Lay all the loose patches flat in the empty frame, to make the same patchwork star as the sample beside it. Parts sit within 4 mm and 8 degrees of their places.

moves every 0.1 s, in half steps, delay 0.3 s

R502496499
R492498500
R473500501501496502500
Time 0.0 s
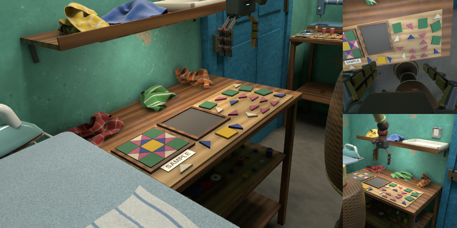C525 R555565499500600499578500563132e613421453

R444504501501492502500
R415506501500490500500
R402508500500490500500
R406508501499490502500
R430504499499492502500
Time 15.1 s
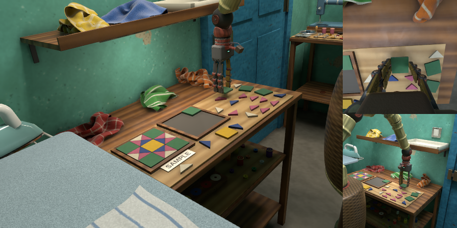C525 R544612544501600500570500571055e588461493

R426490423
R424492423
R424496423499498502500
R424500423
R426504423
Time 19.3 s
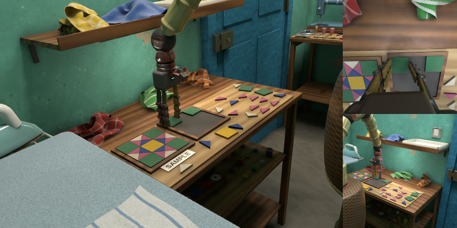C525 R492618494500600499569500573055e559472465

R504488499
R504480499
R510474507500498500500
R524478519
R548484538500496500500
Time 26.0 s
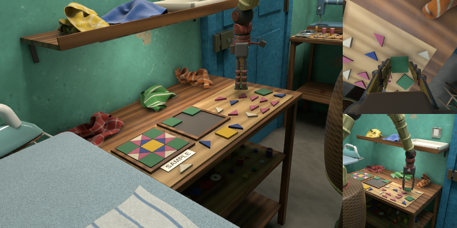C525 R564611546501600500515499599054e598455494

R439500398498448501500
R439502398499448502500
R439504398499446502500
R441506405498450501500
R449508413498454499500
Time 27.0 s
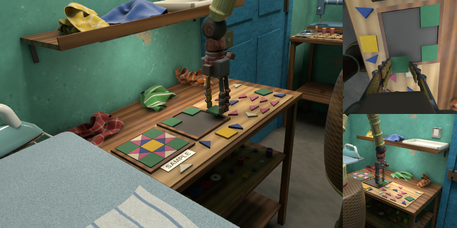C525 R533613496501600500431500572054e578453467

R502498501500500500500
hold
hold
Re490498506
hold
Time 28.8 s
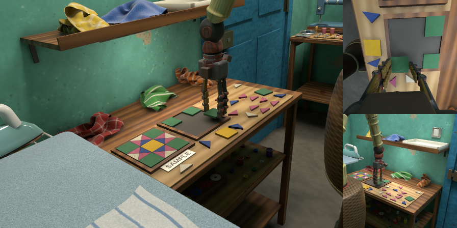C525 R532614494500600499428501570054e577454468

R504508499
R506500500
R506496500
R506496500
hold
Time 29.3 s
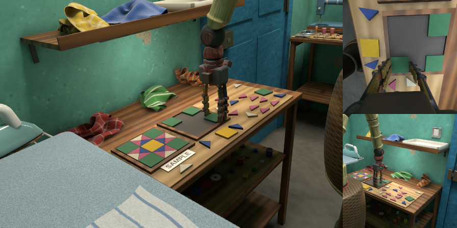C525 R532618494500600499428500569054e576456469

hold
hold
hold
R502498501500500500510
R502498501500500500508
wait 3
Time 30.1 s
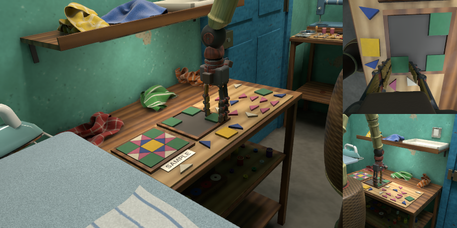C525 R532618494500600499428501569054e576456469

hold
R502490499
R502480499
R511474505
R524478519500502500500
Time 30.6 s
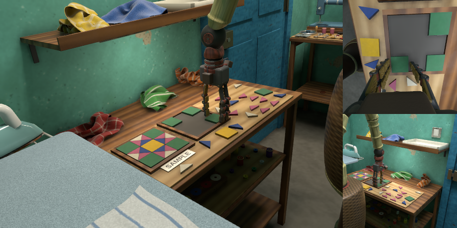C525 R532618494500600499428501569063e576456469

R545482541500506500500
R567484564500508500500
R582484577500510500500
R588486580500512500500
R586488580501512498500
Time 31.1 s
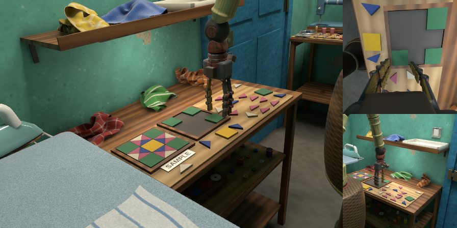C525 R539613501500600499430500571063e583452473

R586492578501510498500
R586494580502510499500
R588498580502510499500
R588502580501510498500
R588506580501512498500
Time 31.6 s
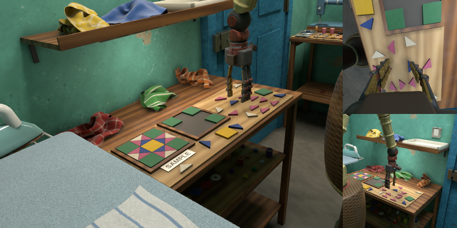C525 R562611522499600499437501578063e598449485

R582508577502512499500
R574508570502510499500
R557506555
R538504535502504499500
R520500518
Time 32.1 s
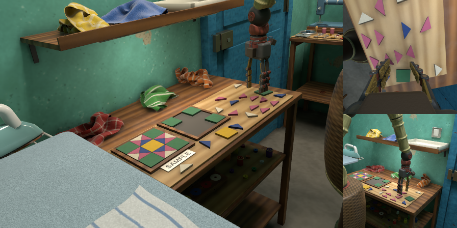C525 R585612544499600499445501584063e611453498

R507498506
hold
R501496498500500500500
hold
hold
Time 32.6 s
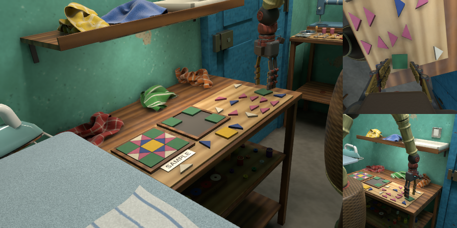C525 R592614551500600499448500585063e614454501

hold
hold
hold
R499498498
hold
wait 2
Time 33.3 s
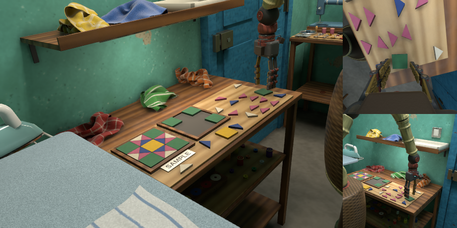C525 R592614551500600499448500585063e614454501

R501506496
R501516496
R501522498
R500520500
R501514498
R501508496
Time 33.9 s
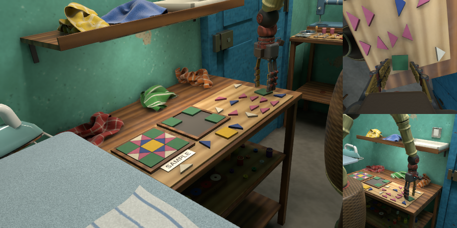C525 R592617550500600499448500585063e613457502

hold
R501498498
hold
hold
hold
R501496498500500500488
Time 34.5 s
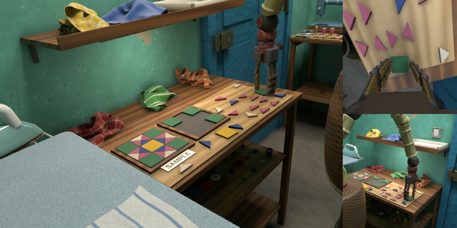C525 R592620550500600499448500585063e613459503

hold
hold
hold
hold
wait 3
R501492498500500500494
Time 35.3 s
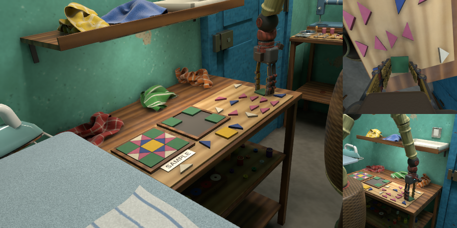C525 R592620550500600499448500585055e613459503

R501480498
R494472492
R481470478
R458474457500496500500
R431476433500494500500
R417480417500492500500
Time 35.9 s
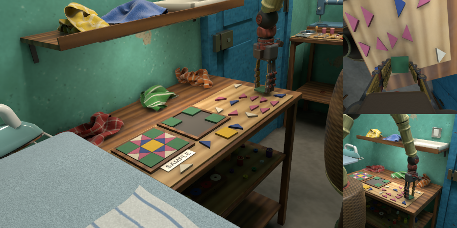C525 R590615548500600499448500585054e612455500

R414484414500492500500
R416488414498492501500
R417490417498492501500
R417492417498492501500
R418494415499492502500
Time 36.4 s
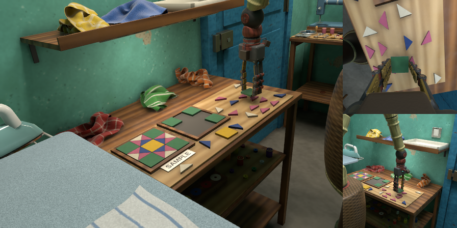C525 R569611528501600500442500581054e600450487

R418496415499492502500
R415496416498492501500
R415500416498492501500
R417502417497492503500
R417504417497492503500
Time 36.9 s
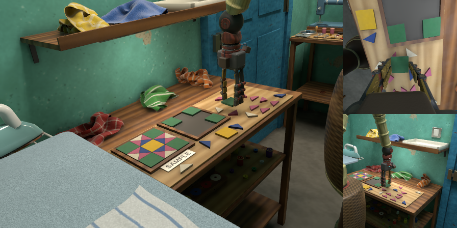C525 R545610506501600500436501577054e586450473

R417504417498492501500
R421504420499492502500
R427506426499494502500
R443502443499494502500
R465500463
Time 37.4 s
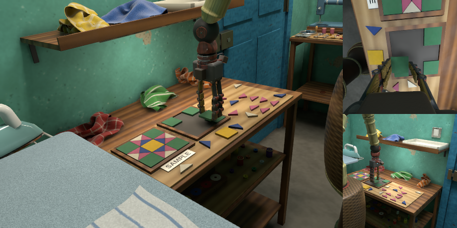C525 R522612484501600500430501572054e573454460

R482498483
R495498495498500501500
hold
hold
hold
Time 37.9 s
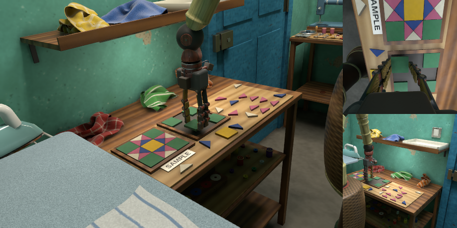C525 R513613475500600500428501570054e568456455

hold
hold
hold
R504496501
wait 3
R502504501
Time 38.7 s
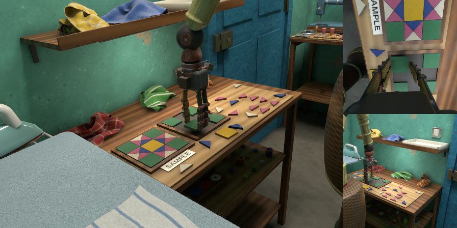C525 R513613475500600499428501570054e568456455

R502512501
R502516499
R502512499
R502510499
R502506499
R503502497
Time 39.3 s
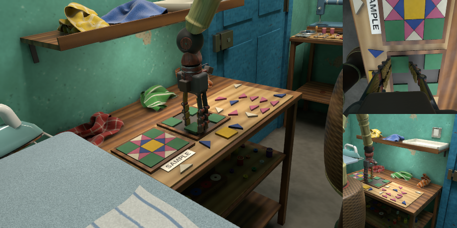C525 R513617475500600499428501570054e567459455

R503496497
R503496497
hold
hold
hold
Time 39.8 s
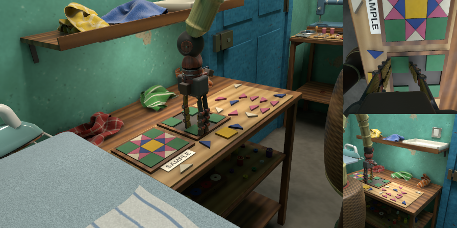C525 R513618474500600499428501570054e566460455

hold
R502496499500500500510
R502496499500500500509
hold
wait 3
R502490501
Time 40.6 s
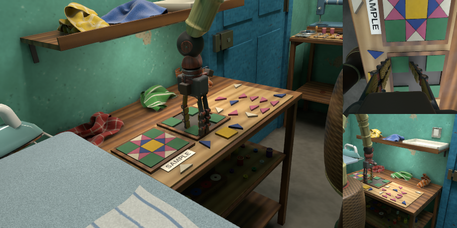C525 R513618474501600499428501570064e566460455

R504480501
R500470492
R499462475
R492460448
R483464420
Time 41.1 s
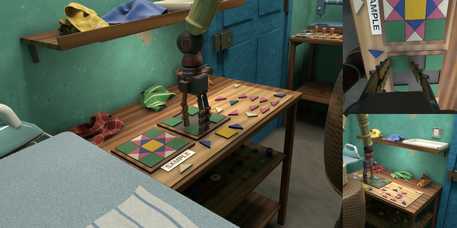C525 R513615473500600499428501570064e567457454

R479474403
R478484399
R478492399
R478498400
R481504405
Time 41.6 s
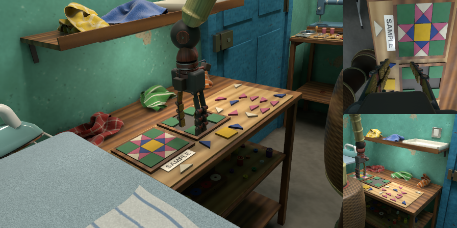C525 R507608452501600500428500570064e568452441

R483506412498500501500
R486506430
R492504454
R496502476
hold
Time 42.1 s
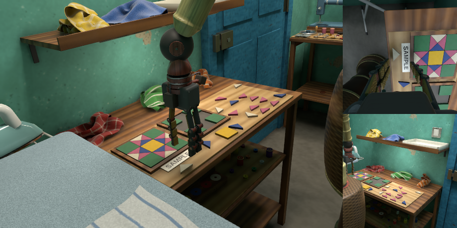C525 R501609428500600500428500570064e564455427

hold
hold
hold
hold
R502504501500500500471
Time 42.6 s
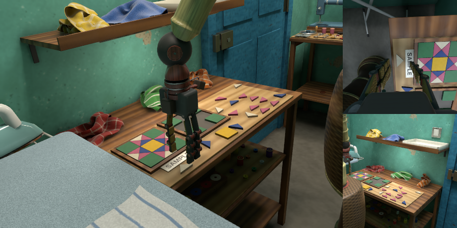C525 R501610425500600499428501570064e564456426

R502512501
R502516501
R502516499
R502516499
R502516499
R502514501
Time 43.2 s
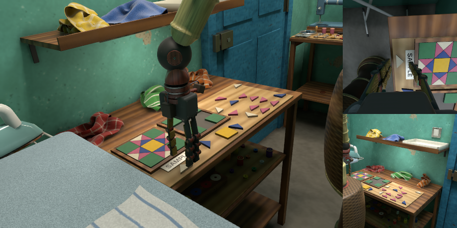C525 R501614425501600499428501570050e562458426

R502512501
R502512501
R502510499
R504504499
hold
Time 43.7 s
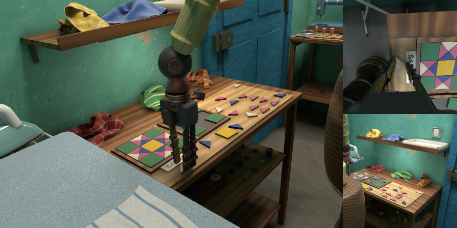C525 R500619425500600499428501570035e559462426

hold
R502496501
hold
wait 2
R502496499500500500488
hold
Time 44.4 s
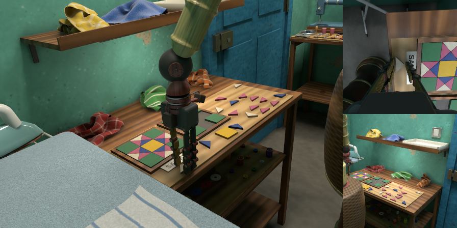C525 R501620425500600499428501570035e559462426

hold
hold
hold
hold
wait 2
R502490501500500500494
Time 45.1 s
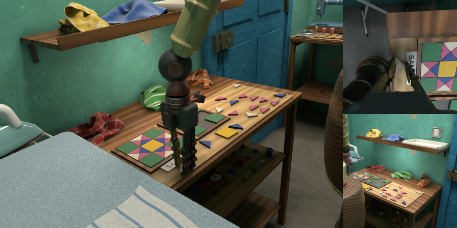C525 R500620425501600499428501570027e559462426

R502480501
R506472510
R512468524
R522468548
R533470576
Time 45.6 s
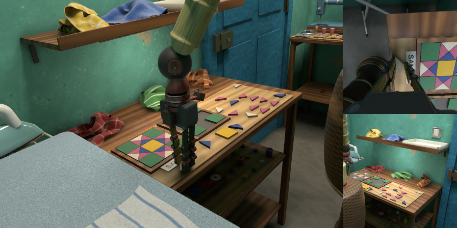C525 R501616426500600499428501570026e561460426

R543478593
R544484597
R542488595502500501500
R542494595
R542498595
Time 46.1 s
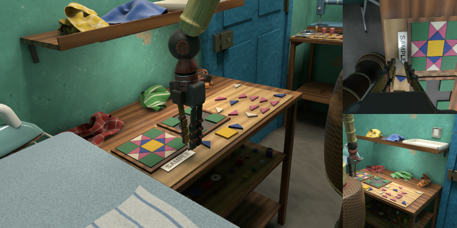C525 R509610446500600498428501570026e567453438

R542504595
R539506592
R537508583
R529506566
R521504543
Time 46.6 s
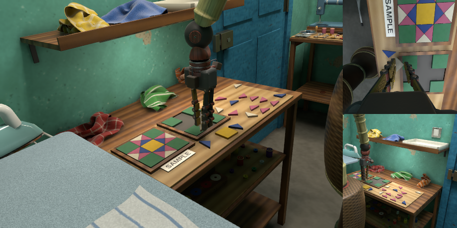C525 R520611472500600498428501570026e573452453

R511502522
R504500507
hold
hold
hold
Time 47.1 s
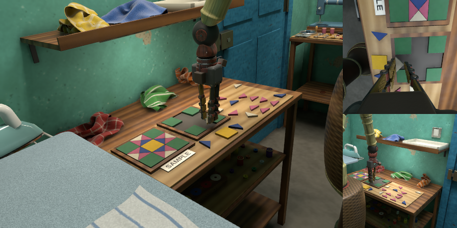C525 R525613482500600499428501570026e574453460

hold
R502504499
R502512499500498500500
R502516499
R502514501
R502510499
R502506499
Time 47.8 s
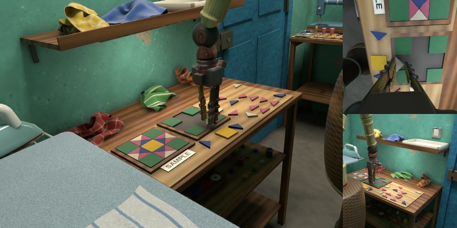C525 R525615482500600499428501569026e573455460

R505502497
hold
hold
R502496499
hold
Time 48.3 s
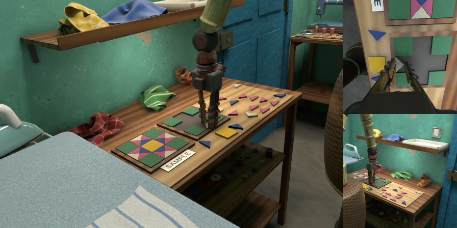C525 R525618482500600499428501569026e572457461

hold
hold
R502496499500500500512
hold
hold
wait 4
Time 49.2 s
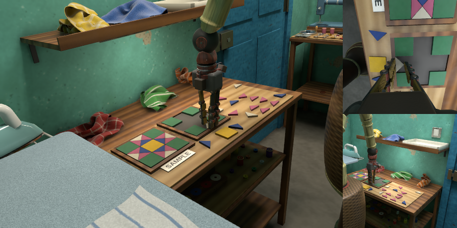C525 R525618482500600499428501569030e572457460

hold
R502492501
R504482501
R510474503500492500500
R523476508500480500500
R543480516501458502500
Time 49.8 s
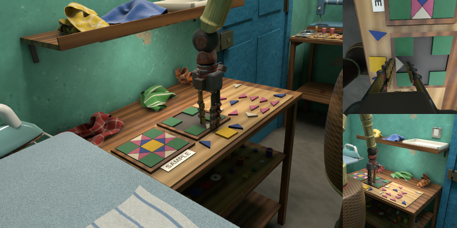C525 R525617482500600499428501569038e573456460

R567482527500434500500
R580482533500420500500
R584486534500414500500
R584494534500414500500
R584500534502414499500
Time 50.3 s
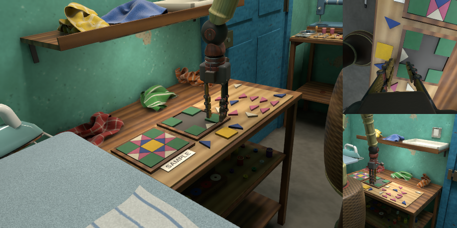C525 R536612486500600499407500536038e581449463

R579504530502418499500
R571506528501424498500
R558508522501440498500
R539506515500460500500
R521502508502478501500
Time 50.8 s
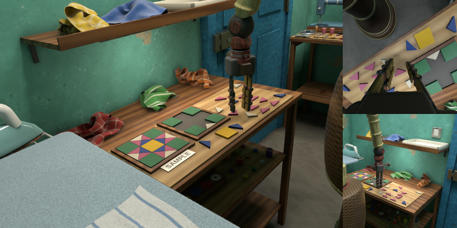C525 R558612495500600499409499459038e592446470

R510498503
hold
hold
hold
hold
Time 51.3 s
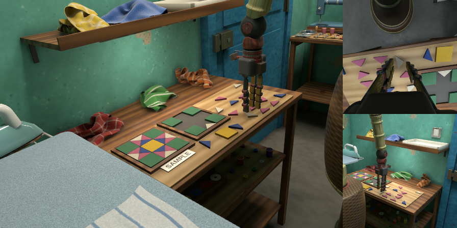C525 R565614498500600500423500436038e594447472

R502500501
R502506499
R502510499
R502514501
R502516501
R502518499
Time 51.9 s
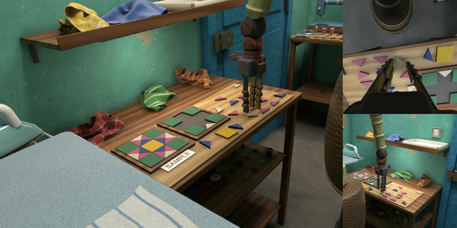C525 R565615497500600500423500437038e593448473

R502514499500500500500
R502508501
hold
hold
hold
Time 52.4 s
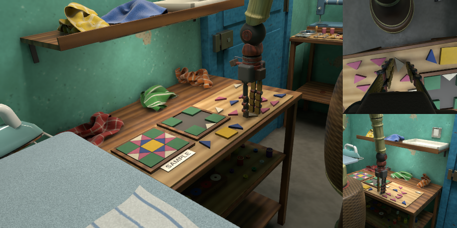C525 R565620497500600499423500437038e591452475

R502498499500500500485
hold
hold
hold
hold
hold
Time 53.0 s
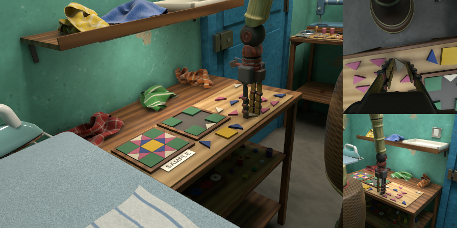C525 R565620497501600499423500437037e591452475

hold
R502496501500500500492
R502496501500502500500
R502496501500508500500
R502498499500514500500
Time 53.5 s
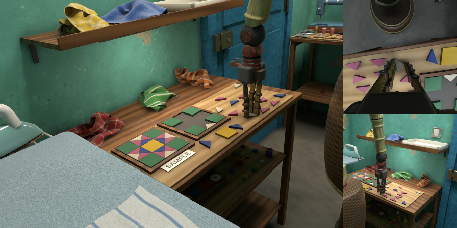C525 R565620498501600499423500437029e591452475

R502498499500518500500
R502496499499516502500
R502496501499512502500
R502496501500508500500
hold
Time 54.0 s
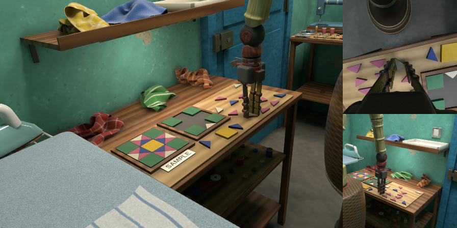C525 R565620497501600499416500445029e591452475

hold
hold
R504498499500500500510
R504498499500500500506
hold
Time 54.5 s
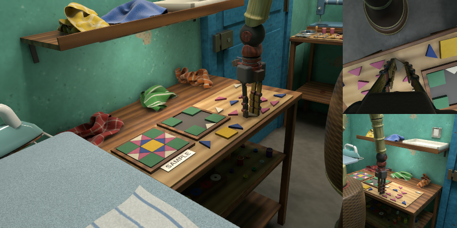C525 R565620498500600499414500450029e591452475

R502496501
hold
hold
hold
hold
